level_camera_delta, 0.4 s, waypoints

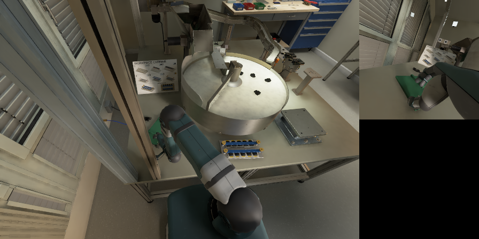R -166 890 504, -51 81 30, -17 -43 89, 40, tips 17 21 124, 23 76 125, 6 76 125. Base. Camera 919, 0 79 62, 100 0 0

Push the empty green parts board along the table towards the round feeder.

R541501528500510500514t498489501i500503501m500503501 B500500500
